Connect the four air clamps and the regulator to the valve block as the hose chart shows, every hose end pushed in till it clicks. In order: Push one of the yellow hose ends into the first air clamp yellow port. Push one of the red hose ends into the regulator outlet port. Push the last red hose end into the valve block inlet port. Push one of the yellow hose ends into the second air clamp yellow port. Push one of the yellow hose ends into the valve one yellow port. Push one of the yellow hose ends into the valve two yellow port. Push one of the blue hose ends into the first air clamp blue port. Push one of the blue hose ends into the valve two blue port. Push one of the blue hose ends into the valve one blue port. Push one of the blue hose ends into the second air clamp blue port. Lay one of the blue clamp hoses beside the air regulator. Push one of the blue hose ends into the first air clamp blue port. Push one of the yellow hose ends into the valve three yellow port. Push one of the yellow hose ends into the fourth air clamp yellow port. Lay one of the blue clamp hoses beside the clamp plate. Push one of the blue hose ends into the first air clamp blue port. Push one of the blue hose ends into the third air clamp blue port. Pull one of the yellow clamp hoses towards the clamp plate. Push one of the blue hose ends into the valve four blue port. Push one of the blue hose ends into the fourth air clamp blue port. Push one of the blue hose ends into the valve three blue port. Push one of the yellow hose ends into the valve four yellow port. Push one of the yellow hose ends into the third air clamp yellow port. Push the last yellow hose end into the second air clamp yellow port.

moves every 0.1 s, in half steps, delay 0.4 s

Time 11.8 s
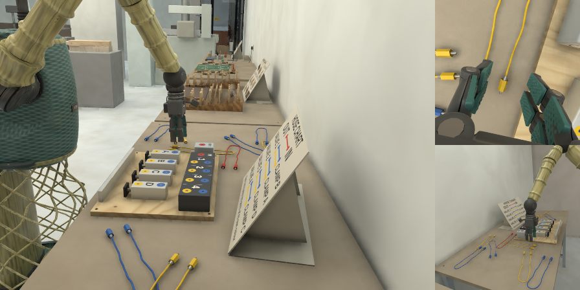C519 R466601582506600500491500400054e415452519

R500512500500500500476
R502526501
R502538501
R502542501
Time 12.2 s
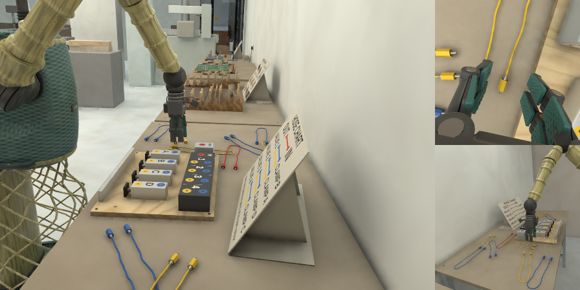C519 R466601582506600500491500400054e416452519

R500538500e518516520
R500528500e515514514
R500518500e510508511
R499512502e506504509
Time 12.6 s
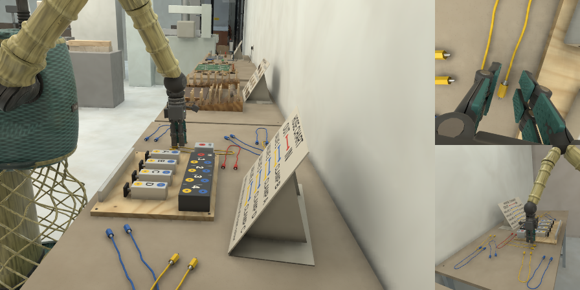C519 R466607582506600500491500400030e418454522

Re502502504
hold
R500498500500500500478
hold
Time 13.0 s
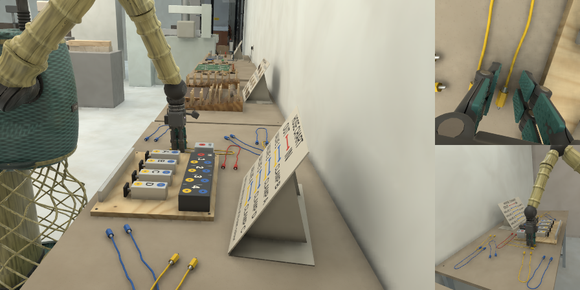C519 R466613581506600500491500400030e422457526

R500500500
hold
hold
hold
